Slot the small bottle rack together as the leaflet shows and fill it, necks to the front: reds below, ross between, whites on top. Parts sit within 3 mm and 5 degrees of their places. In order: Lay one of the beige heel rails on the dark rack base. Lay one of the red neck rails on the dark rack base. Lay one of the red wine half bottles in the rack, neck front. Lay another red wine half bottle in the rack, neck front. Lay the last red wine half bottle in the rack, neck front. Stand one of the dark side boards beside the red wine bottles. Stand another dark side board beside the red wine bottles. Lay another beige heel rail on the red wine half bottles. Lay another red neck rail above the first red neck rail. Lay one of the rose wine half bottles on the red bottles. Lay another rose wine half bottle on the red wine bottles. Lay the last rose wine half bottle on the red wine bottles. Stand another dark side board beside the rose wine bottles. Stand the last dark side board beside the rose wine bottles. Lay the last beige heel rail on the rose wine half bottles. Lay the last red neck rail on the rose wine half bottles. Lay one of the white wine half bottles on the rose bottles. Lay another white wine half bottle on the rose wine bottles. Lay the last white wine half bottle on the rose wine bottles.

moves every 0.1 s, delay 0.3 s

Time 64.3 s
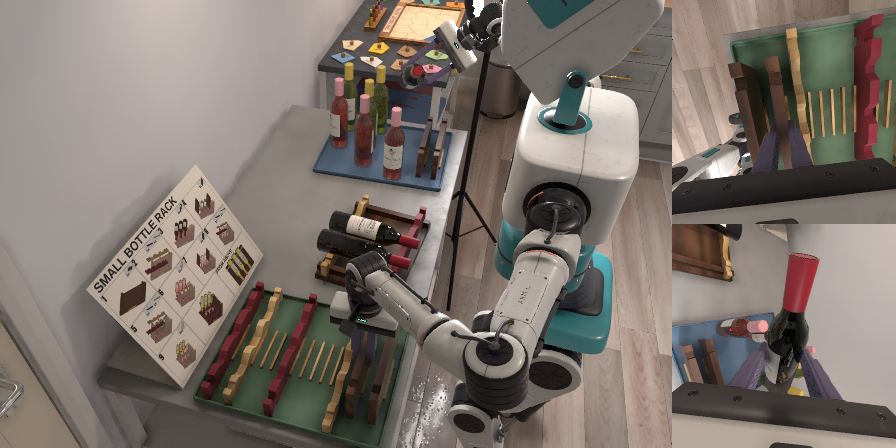C542 R546683606428568515443430542057e666661612 L509749423500600500404500530016e550667362

R489506463518481491500 L500496500
R488510463517481491500 L501492500
R489516463516481491500 L501488500
R488519462516480491500 L500488500
R488524462516480490500 L500491499
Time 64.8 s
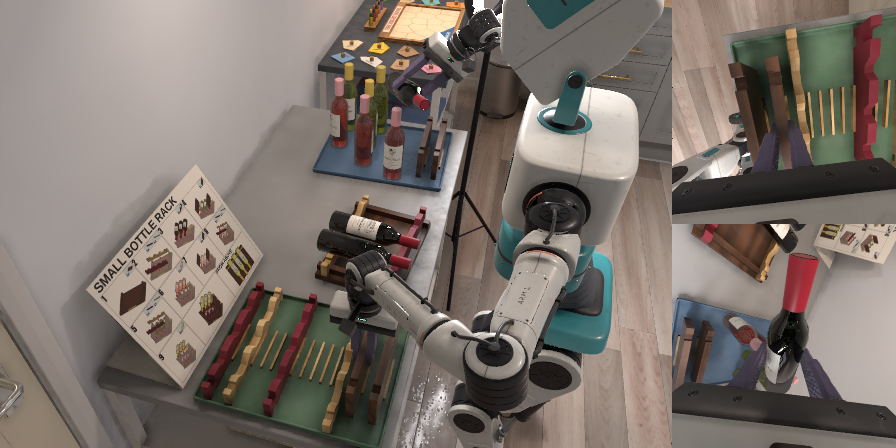C542 R540685586436575516424436494057e639666619 L509748423500600500404500530016e550667362

R488528462515480490500
R487532463514480491500
R487534464514480491500
R488534463513479491500
R488534463513479491500
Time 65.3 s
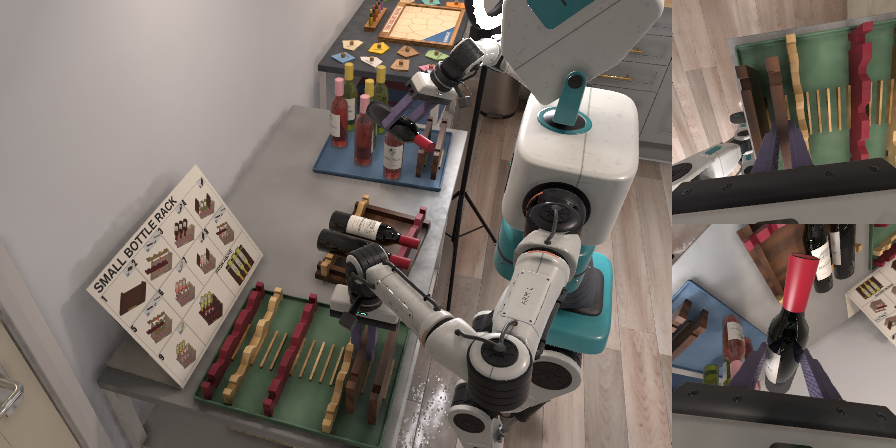C542 R533699565445581517425460448057e609669615 L509744423500600500404500530016e551667362

R488535464512480491500
R489536466511481491500
R492538473508484493500
R494540482505489495500
R497536490503494497500
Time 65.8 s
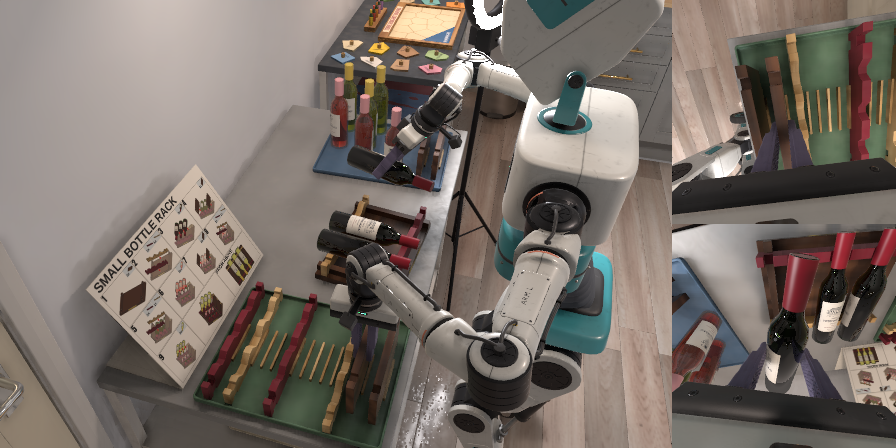C542 R525719546453587518447489416057e587674603 L509744423500600500404500530016e551667362

R499529495501497499500
R500520498
R501512500500500500500
R501504500
hold
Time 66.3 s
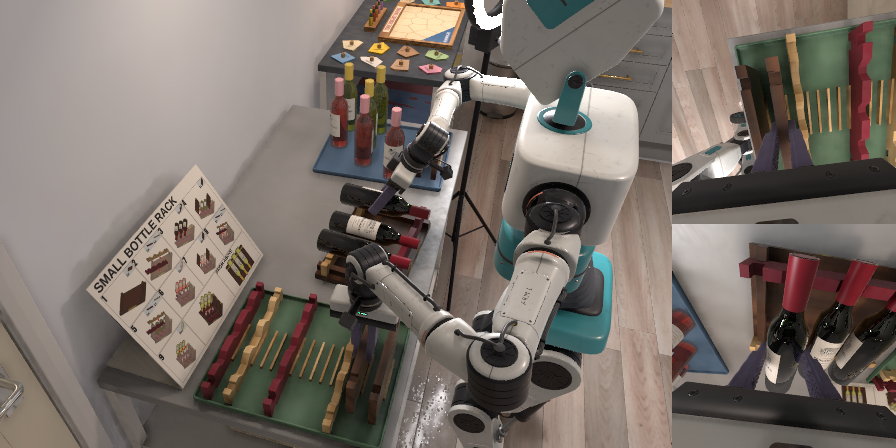C542 R522739538457588518461500408057e580682595 L509744423500600500404500530016e551667362

hold
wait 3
R501498501
hold
hold
hold
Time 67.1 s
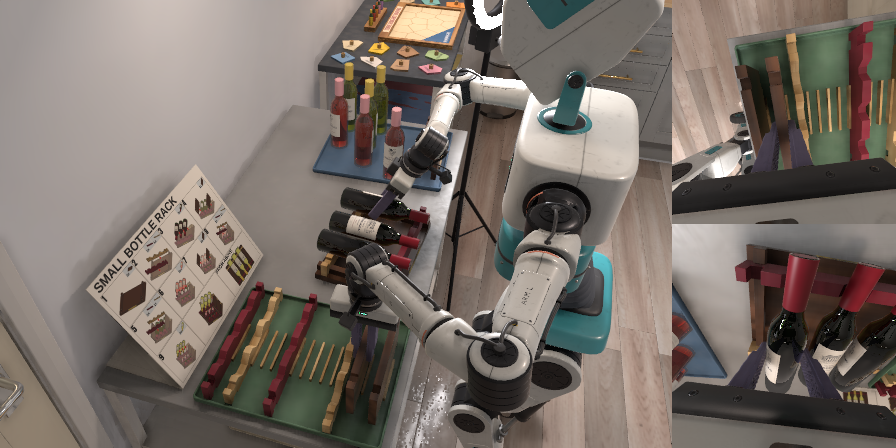C542 R523742538457589518460500408057e581683595 L509744423500600500404500530016e551667362

R500500499
R500502499
R500504500
R500506500
R500506500
R501505500
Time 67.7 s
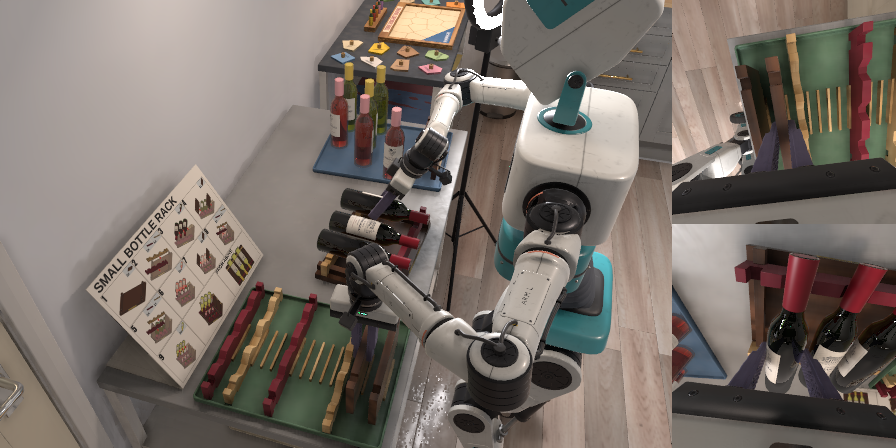C542 R523743538457589518460500408057e581684595 L509744423500600500404500530016e551667362

R501505500
R500507500500500501510
R500504500501500501505
hold
R501500500500500500500
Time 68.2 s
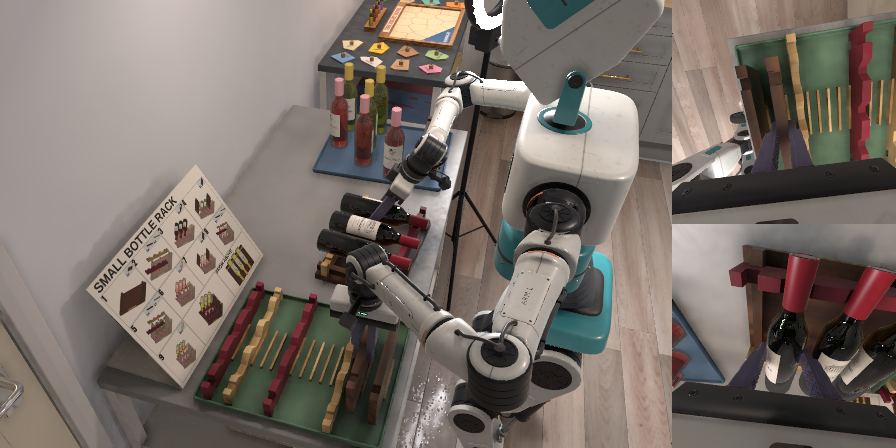C542 R523747538457589518460500408057e581686595 L509744423500600500404500530016e551667362

hold
hold
hold
hold
R501494499 L500491501500501500500
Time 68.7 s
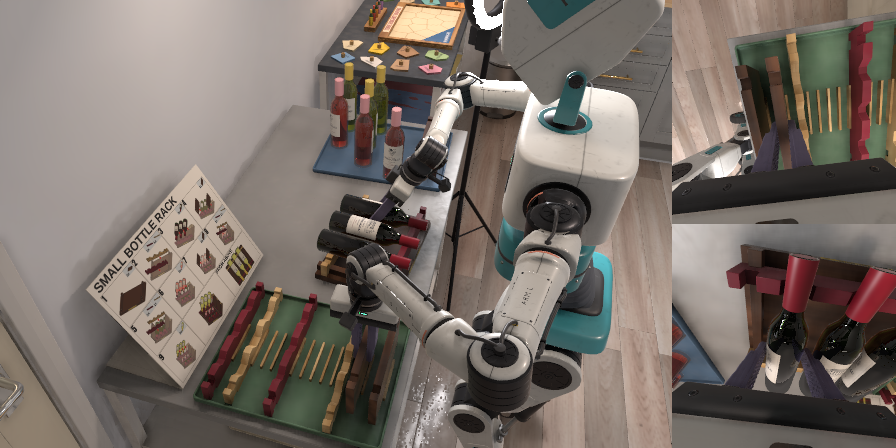C542 R522748538457588518460500408062e581686595 L509744423500600500404500530016e551667362

R502487499 L499483505500503500500
R505477499 L498479516500511500500
R508472502499501500500 L496477529500520500500
R516472516496506499500 L494477537500524500500
R526477531493512498470 L493477540500526500500
R530481539491515497500 L494478540500527500500
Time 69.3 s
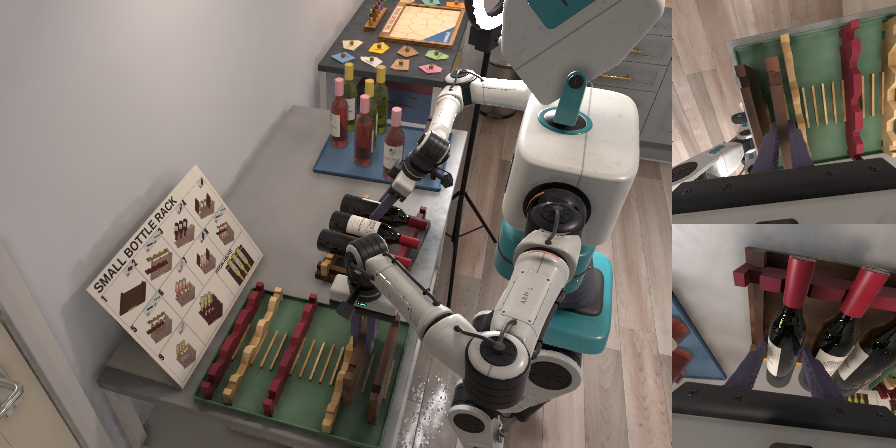C542 R524742538456588518460500408062e581684595 L509738426500600500407500537016e549666363

R532485542491516496500 L495479539500526500500
R532487543491517496500 L496482538501526500500
R532489544491518496500 L497485538501527501500e478483529
R531490545491520496500 L499489537500526501500
R530492546491521496500 L500491536500526500500
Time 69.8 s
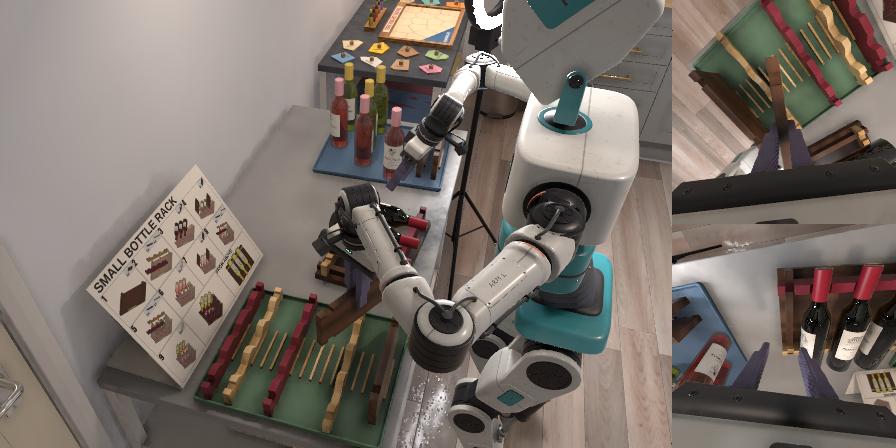C542 R537730554463592515442490419041e598678609 L506726448500600500436501577016e531665378

R529494547491522495500 L502495534501527500500
R528496547492523494500 L503498534501526500500
R527497547492524494500 L504501534500526500500
R527499548492525493500 L505503533500526500500
R526501549493526493500 L505504531501525500500e491500526
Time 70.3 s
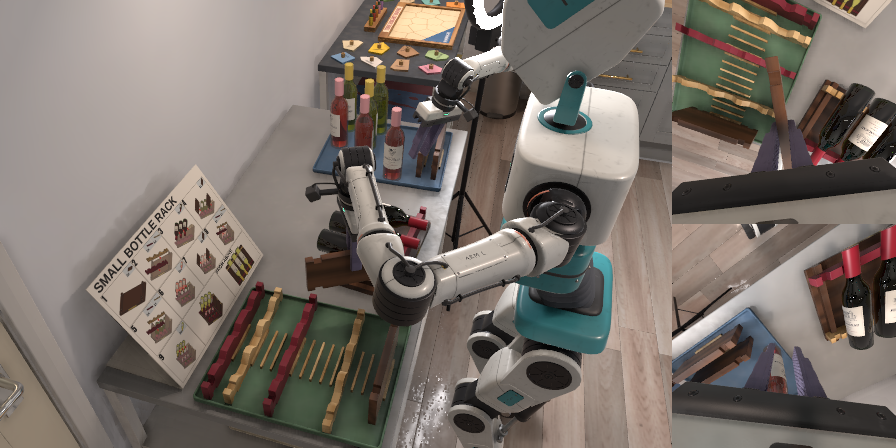C542 R554725579475596510415483449032e629672619 L505720468500600500483500598016e520660394

R525502548494526493500 L505507528501523500500e493500523
R524502546495526492500 L504514520501517501500
R523504543496524492500 L502520513501510501500
R517512532497518494500 L501519506500505500500
R511520520499511497500 L500512502
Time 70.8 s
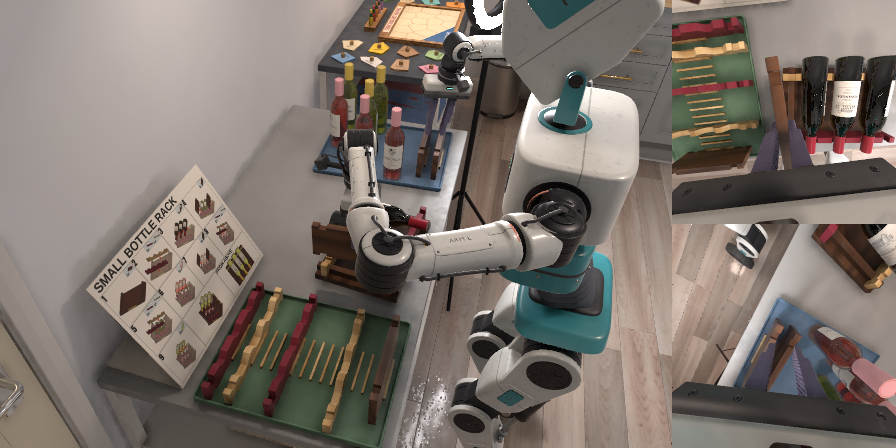C542 R569724605490599504401490497032e649667618 L508723485501600500531500595016e514660411

R505519510501506498500 L500505500
R502513503 L500501499
R500507500
hold
hold
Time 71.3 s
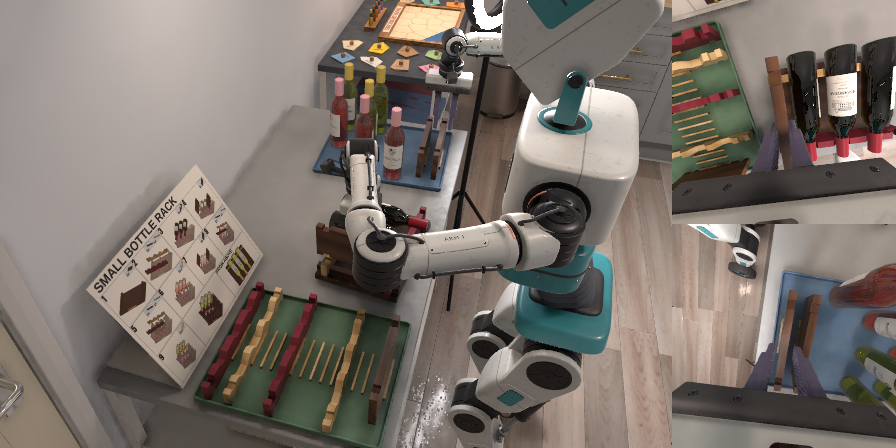C542 R577731620500600500404500527032e652667617 L509731489500600500540500592016e513664414

hold
R499506501 L500501500
R499513501 L500503501
R500521500 L500506501
R500525500 L500507500
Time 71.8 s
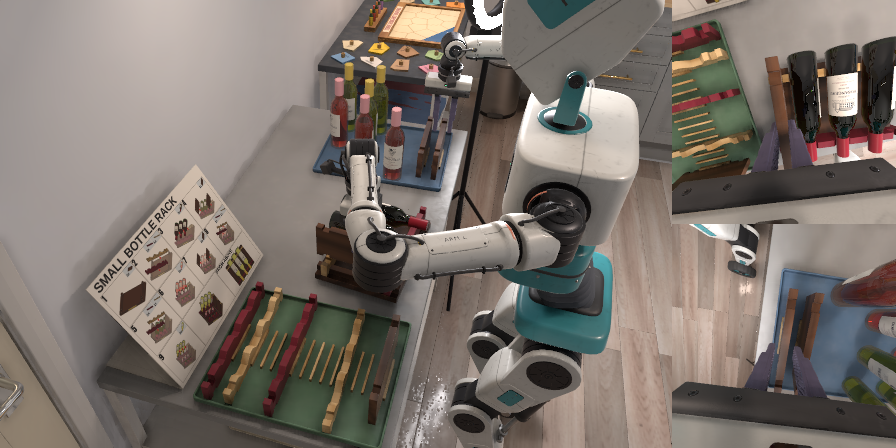C542 R577733620500600500404500527032e652667617 L509731489500600500540500592016e513664414

R499524500 L500507500
R499520500 L500506500
R500515500500500501500 L500506500
R500509500 L500507500
R501504500 L500507500
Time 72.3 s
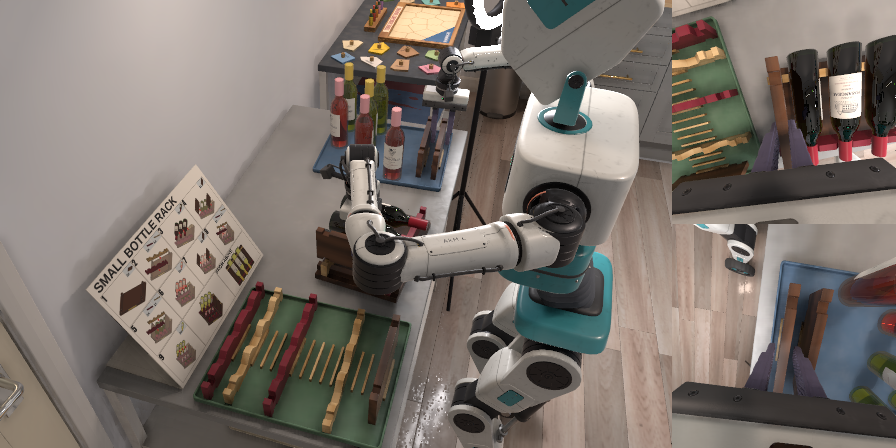C542 R577744621501600500404500527032e651669617 L509734489500600500540500592016e513666414

L500506500
R500500500 L500506500
L500506500
L500504500
hold
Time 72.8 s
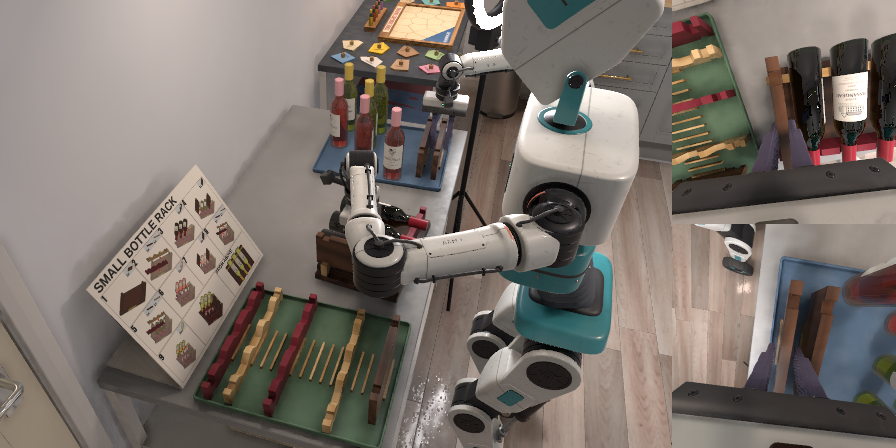C542 R577749621500600500404500527032e651670617 L509738489500600500540500592016e513668414

hold
R500500500500500500468 L500502500500500500513
hold
hold
hold
hold
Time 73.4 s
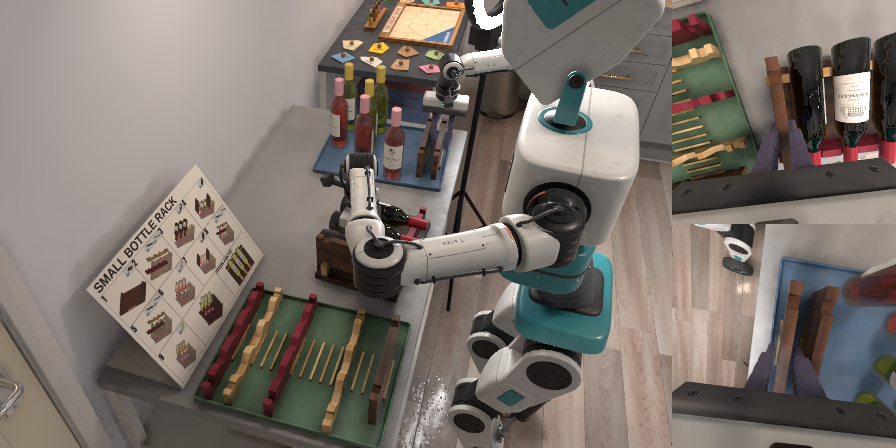C542 R577749621500600500404500527032e651670617 L509739489500600500540500592017e513668414

R500500500
hold
hold
R500498500
R500494500
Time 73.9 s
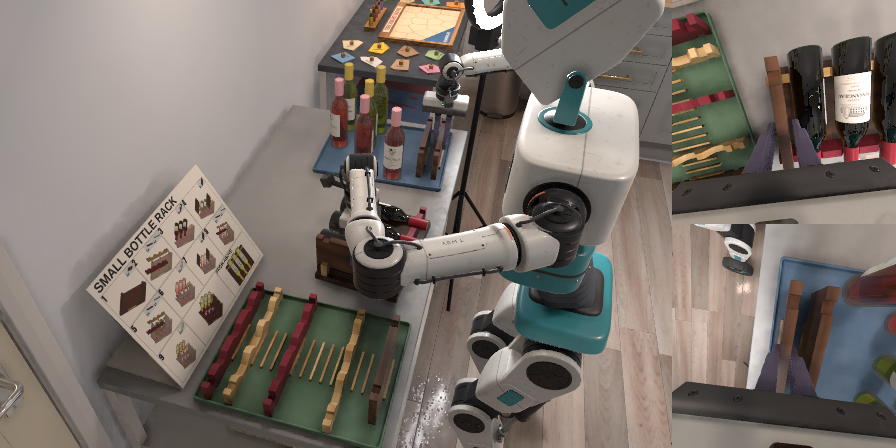C542 R577749621500600500404500527016e652670617 L509740489500600500540500592029e513669414

R500490500
R500487500
R500488500
hold
hold
hold
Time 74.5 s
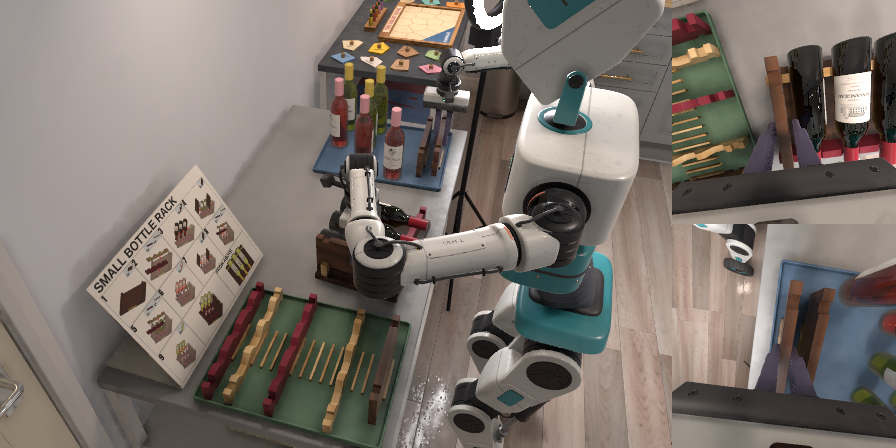C542 R577744621500600500404499527016e652669617 L509740489500600500540500592029e513669414

R500491500 L500494500
R500481499 L500487500
R498468496500502500500 L500479500
R497460491500506500500e498498500 L499474498500498500500e500485498
R493459480500513500500e491497503 L496472489500489500500
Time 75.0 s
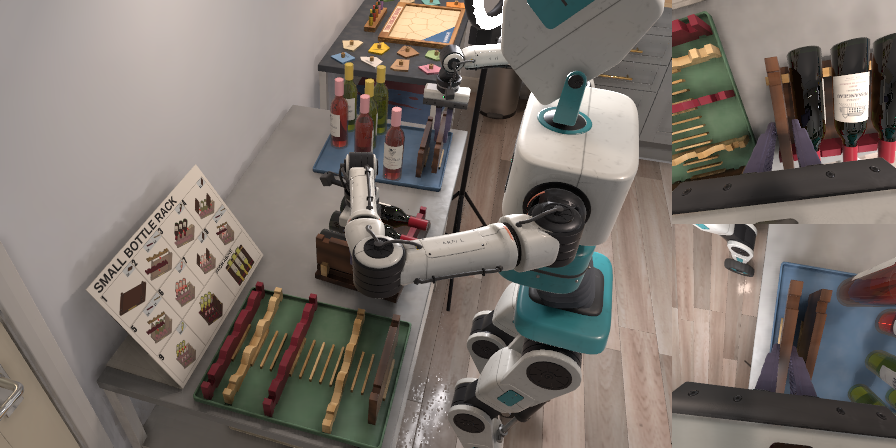C542 R577741621500600500404500527016e652669617 L509738489500600500540500592029e513668414

R490466470500519500500e484499504 L493473481500479500505
R487479463500523500500e480501504 L492477476500475500500
R486492460499525500500e476504503 L491481475500474500500
R485499458499526500500e473504503 L491484474500473499500
R484501458499527499500 L492486473500473499500
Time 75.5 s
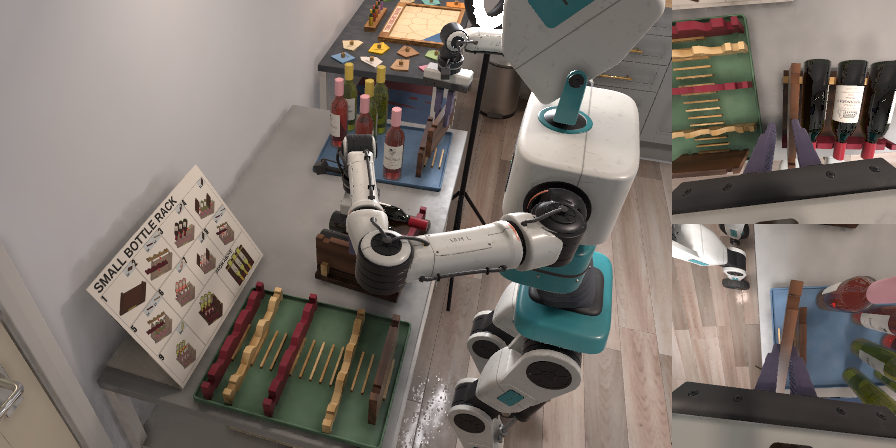C542 R573722610499600501413499549016e649667618 L506724483499600500519500598029e514661410

R482500459499527500500 L494491472499473500500
R480501459499527500500 L495495471499473500500
R478501460500527500500 L497500470500473500500
R476501460500527500500 L498504469500473500500
R473501460500527500500 L499508467500473499500
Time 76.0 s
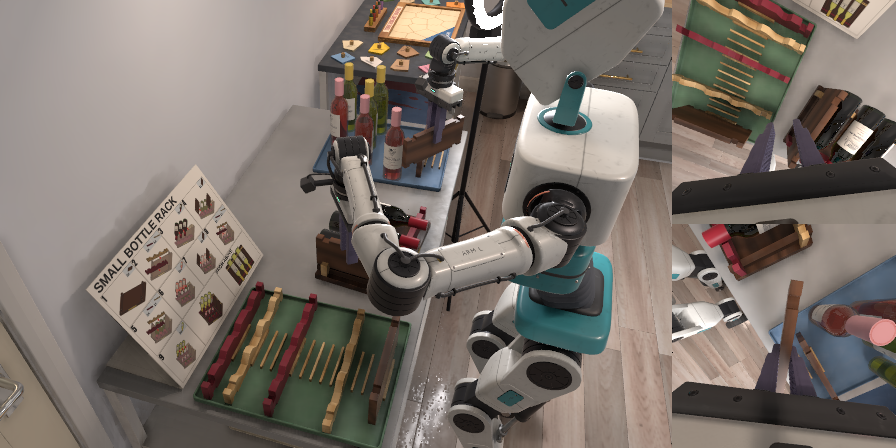C542 R564722588500600500447500585016e633670619 L502717469500600500468500595034e519659397

R471501461499527500500e454501486 L500511466499473499500e518502474
R470501461499527501500e457491484 L501514466499473500500
R469502462500527501500e459491482 L502515466500474500500
R469502464500526501500 L503516466500475500500
R472503466500524500500 L502517469500477500500
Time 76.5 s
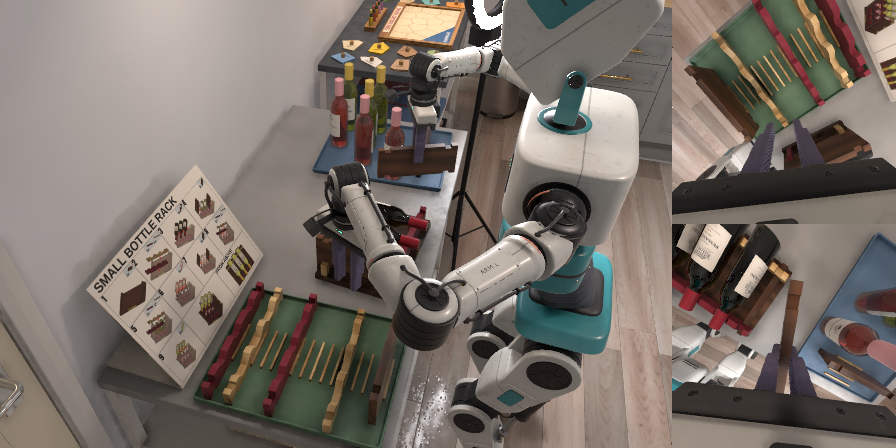C542 R551722568501600500491500600016e607673614 L501720452500600500428500569034e528660382

R480510475500518500500 L502521478500483500500
R487517485500511501500 L501523487499489500500
R494516493 L500519494
R498512498 L500513498500499500500
R500506499500501500500 L500506499
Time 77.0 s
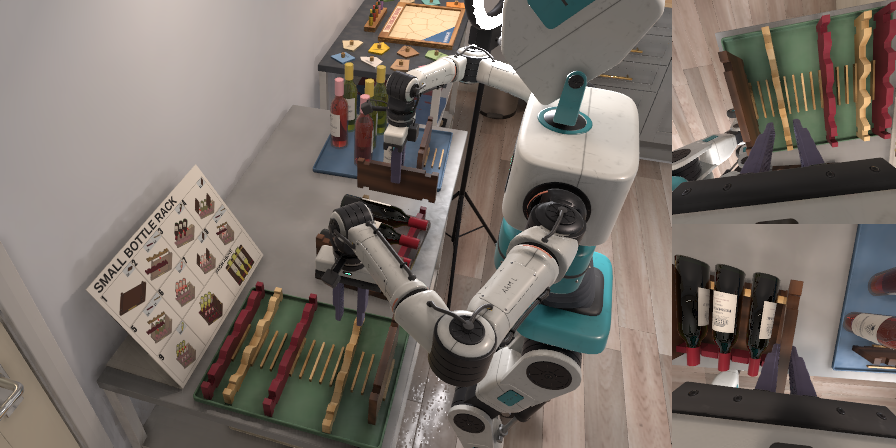C542 R535726549501600500537499593016e586671603 L502731435500600501405500530034e539664370

R500501500500501500500 L500502500500500500500
L500500500
hold
L500501500
R500501500 L500508500
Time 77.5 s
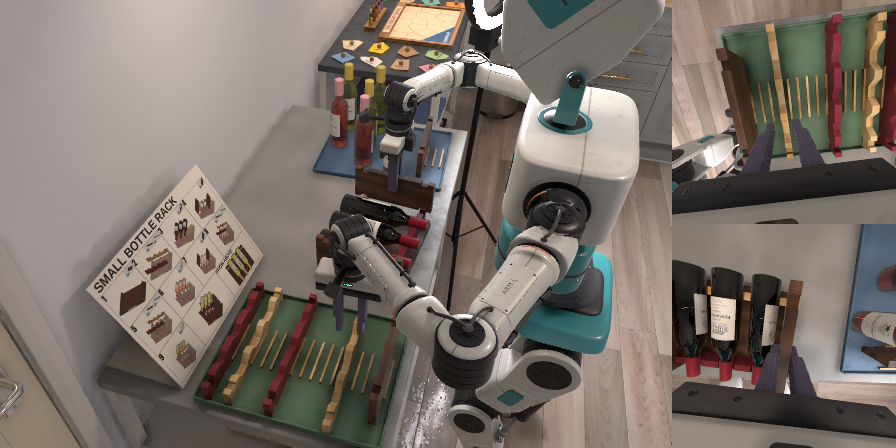C542 R534731547501600500540500592016e585674601 L502736434500600500404500527034e540665369

R500503501500500501500 L500517500
R500506501 L500529501
R500507500 L500537501
R500507500 L500536500
R500506500 L500530499
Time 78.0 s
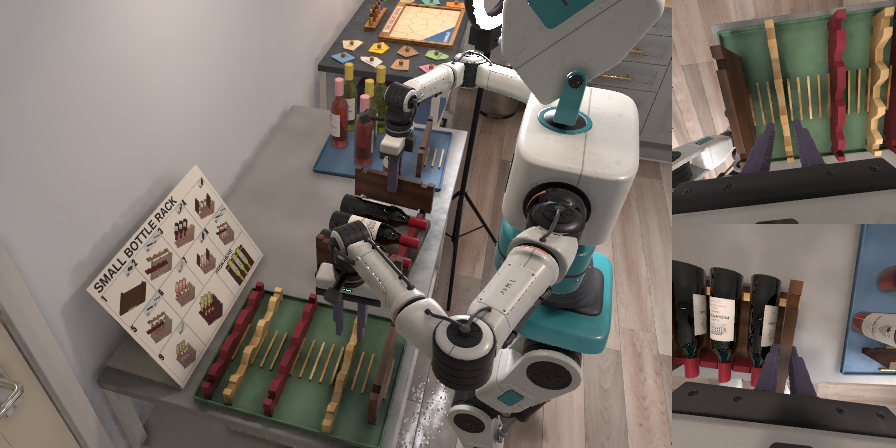C542 R534732548500600500540500592016e585674602 L502741434500600500404500527034e540666369

R500506500 L501521500
R500507500 L501513501
R500507500 L500506500
R500507500
R500506500
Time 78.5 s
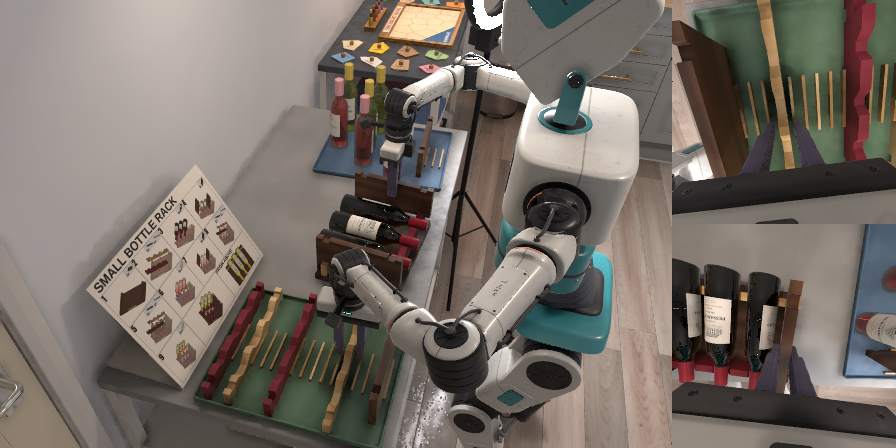C542 R534736548500600500540500592016e586676602 L502757434500600500404500527034e538670371

R500506500
hold
hold
R500502500500500500512 L500500500500500500467
hold
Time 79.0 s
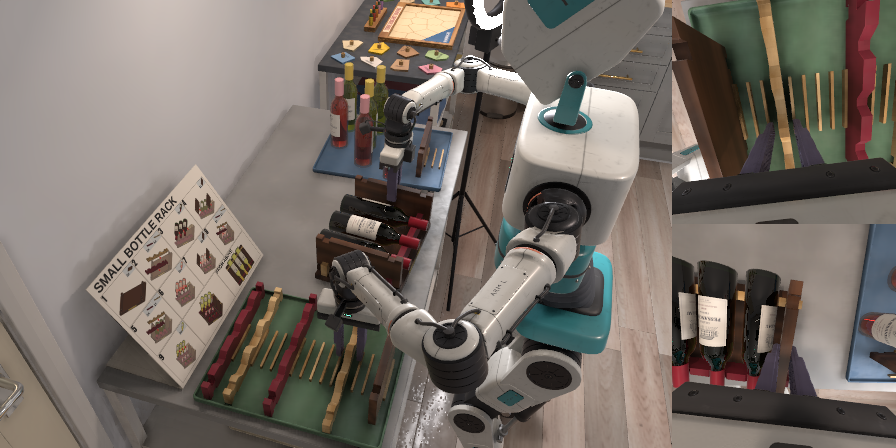C542 R534739548500600500540500592016e586678602 L502758434500600500404500527034e538671371

hold
hold
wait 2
L499499500
L499496500
L500492500
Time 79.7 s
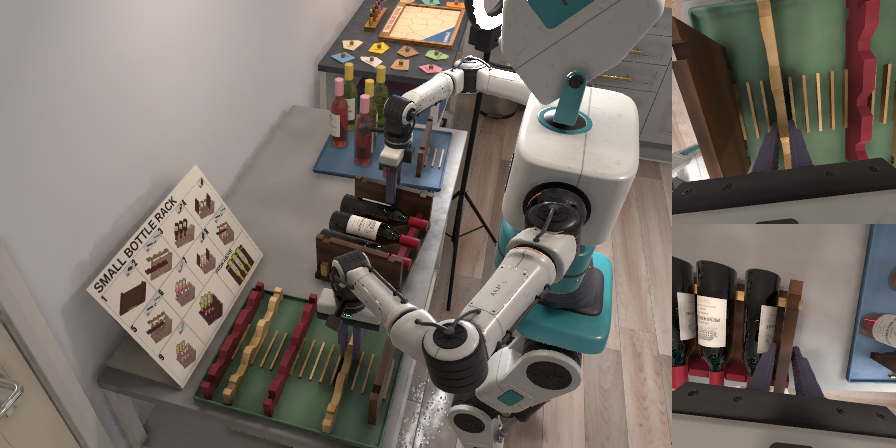C542 R534740548500600500540500592028e586678602 L502758434500600500404500527015e538671371

L500489500
L500488500
L500492500
hold
hold
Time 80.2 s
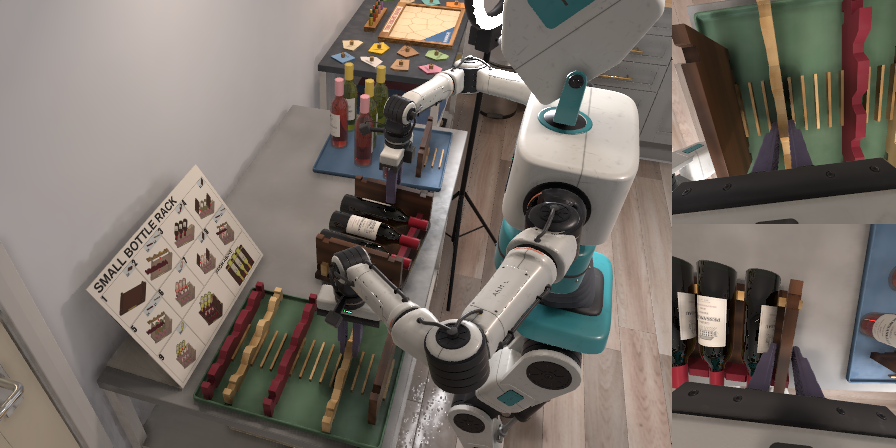C542 R534740548500600500540500592028e586678602 L502755434500600500404500527015e539670371

R500495500 L500491501
R500488500 L499482503
R500481500 L497471510500501500500e494491504
R500476502499501500500 L494463518e486488511
R501474512496509500500 L491460526500502500500
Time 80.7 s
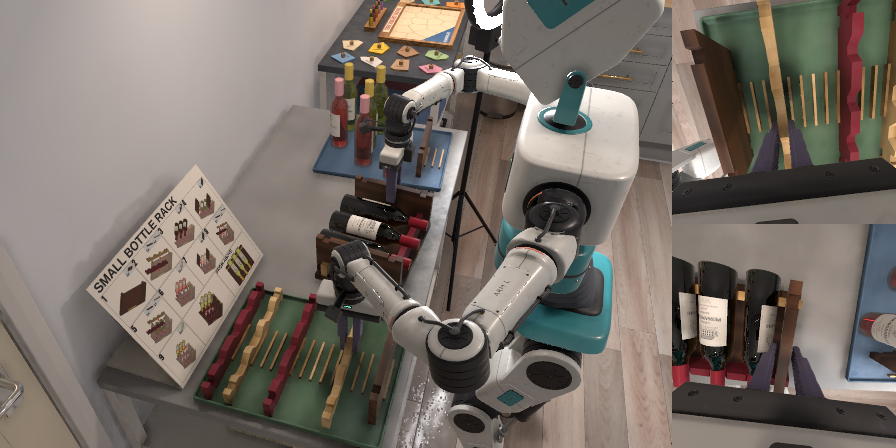C542 R534738548500600500540500592028e586678602 L502750435500600500404500527015e539669370

R501474522493517501540 L490460531
R502477528491521500540 L491461534499502500500
R502480531490523499540 L492463536500503500500
R502481531490524499540 L494469540500502500500
R502480530489524498525 L497474544500502500500
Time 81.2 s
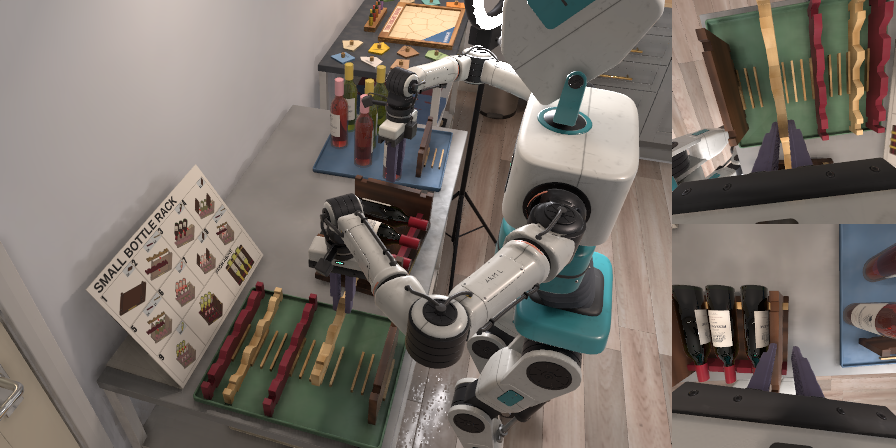C542 R535725554498600493555507583028e591673606 L498730447500600500405500530015e531664377

R502480530489523497500 L500480548500502500500
R502481530489523496500 L502486550500502500500e482488542
R502481529489523495500 L504491551e485489543
R503481529489523494500 L505494552501502500500e488492544
R503481528489522493500 L506497552
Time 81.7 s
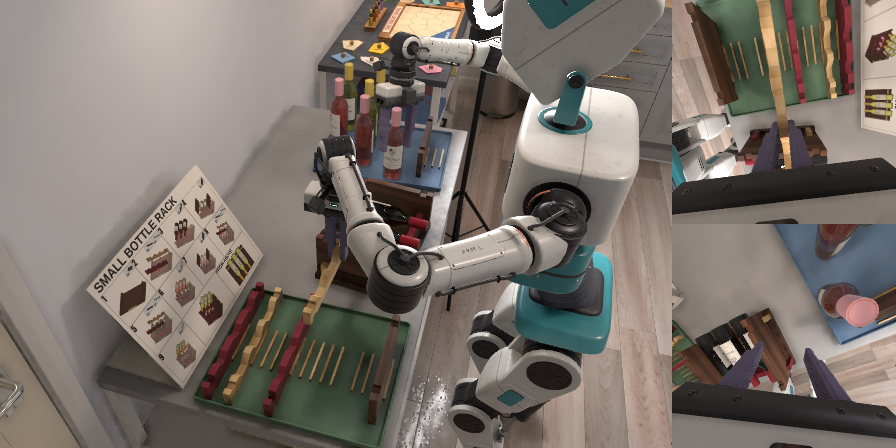C542 R536714571494596474586519547072e606671614 L497715471500600500406501534015e519658397

R502481528489521493500 L507500551500501501500
R502482527489520493500 L508501551500501501500
R503484525490518492500 L509502551501502500500
R502486520492515493500 L509503551
R501489515493512494500 L508503551501501501500e507498548
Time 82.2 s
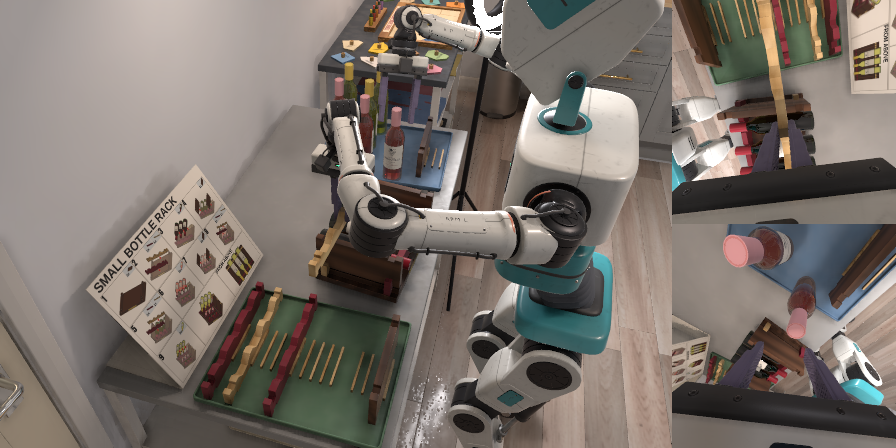C542 R537703587490590457599513503072e614669617 L500713500500600499407501537015e512654424

R501493511495508496500 L508504549501501501500e510498547
R501496507497505498500 L507507545501502501500e512501543
R500498503 L505515532
L503520519
L500518509
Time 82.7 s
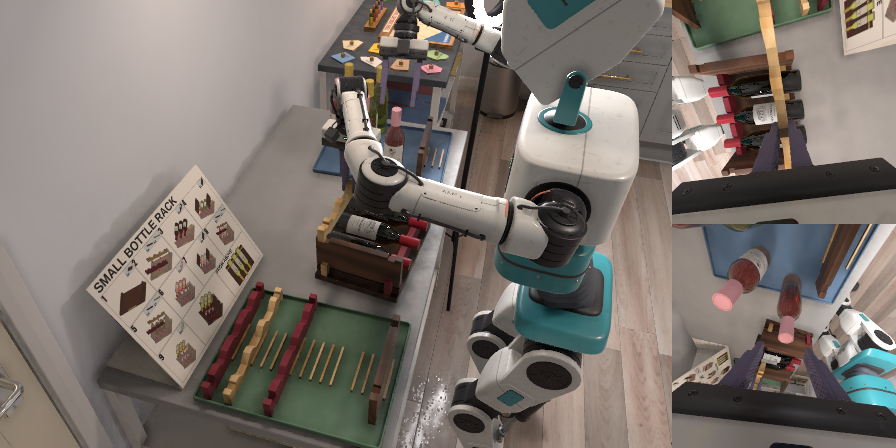C542 R538697596488584447598501479072e615667617 L505715528501600500408501539015e515654451

L499512503
L500506500
L500502499
hold
hold
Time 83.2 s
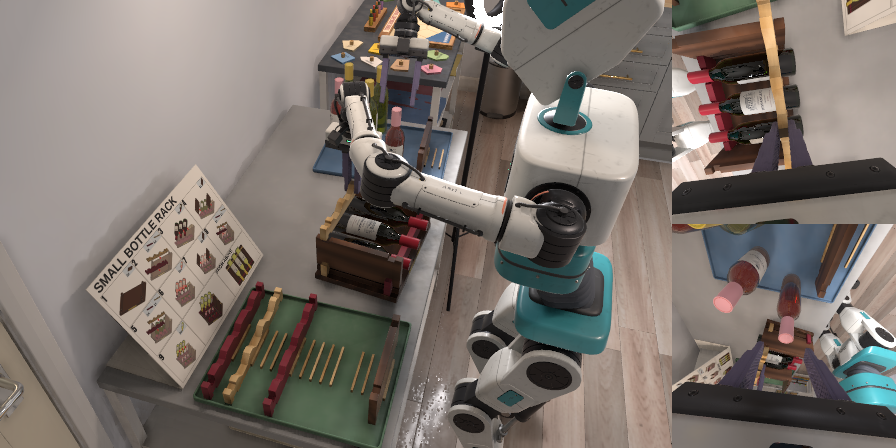C542 R538697597487584447598500478072e615667617 L506723535500600500408500540015e518658461

L500502500
L500504500
L500506500
L500508500
L500509500
L500509500
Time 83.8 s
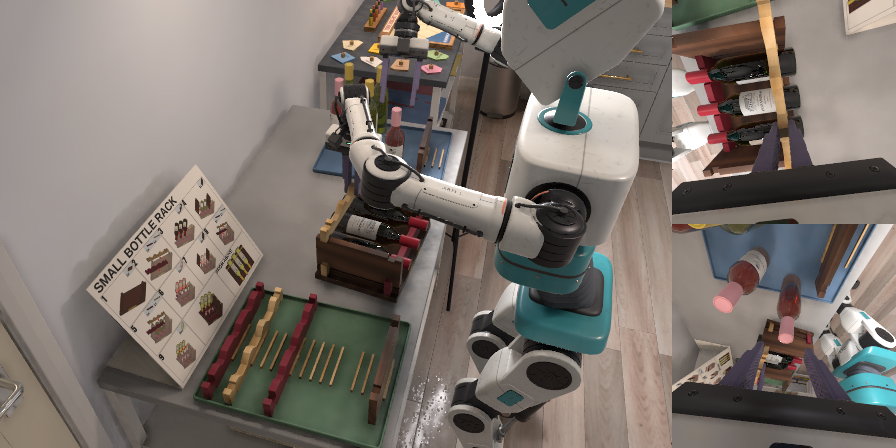C542 R538697597487584447598501478072e615667617 L506725535500600501408500540015e518659461

L500509500
L500508500
hold
L501502500
hold
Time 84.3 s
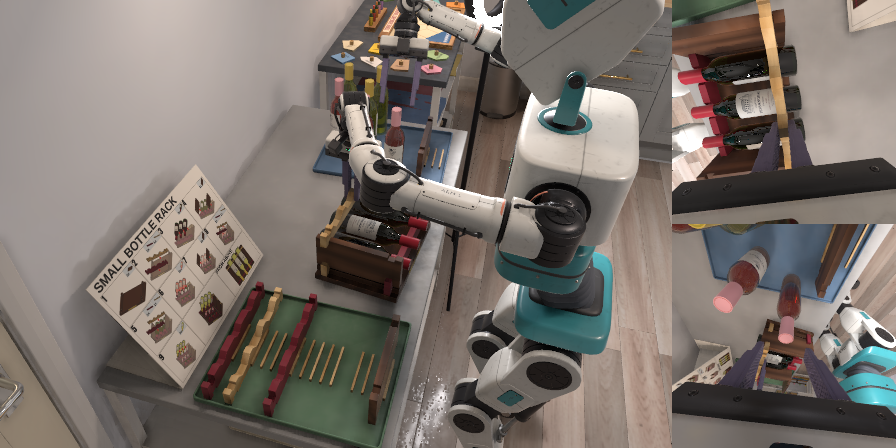C542 R538697597487584447598501478072e615667617 L506730535500600501408500540015e518662461

hold
L500502500500500499515
hold
L500502500500500500500
hold
hold
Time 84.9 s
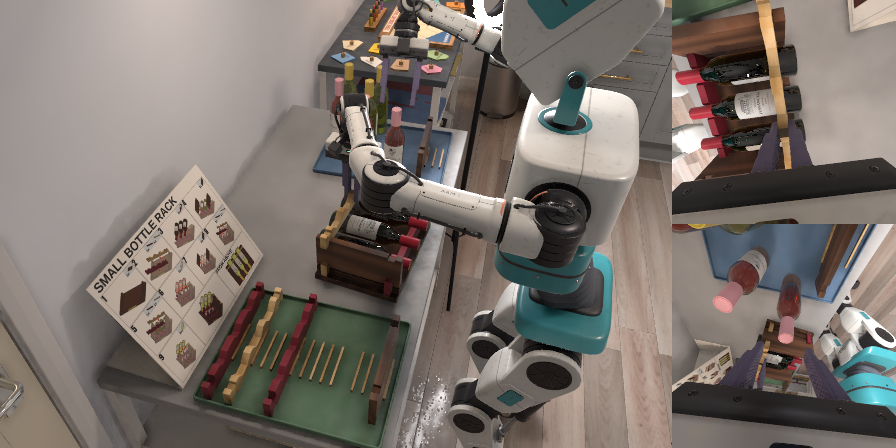C542 R538697597487584447598501478072e615667617 L506730535500600500408500540015e518662461

hold
hold
hold
L500494500
L500488499
L499481495
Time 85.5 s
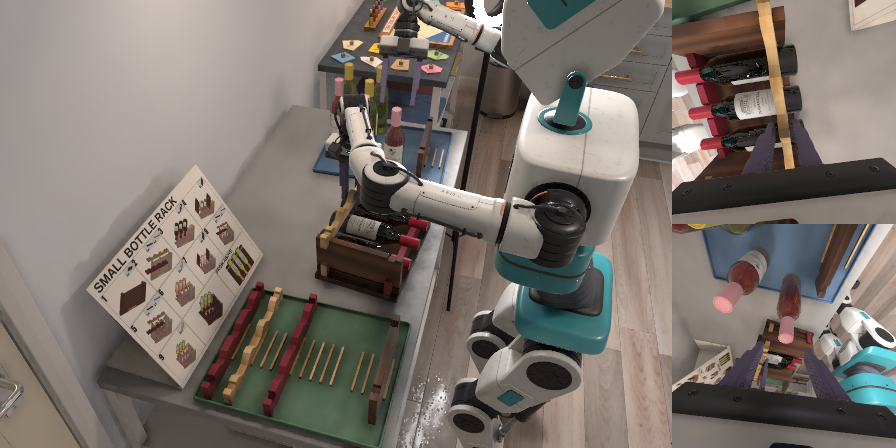C542 R538697597487584447598501478072e615667617 L506731535500600500408500540030e518663461

L496476488500500500503
L491479473500499500500e492485473
L485485458
L483488451500499499500
L483489451500498499500
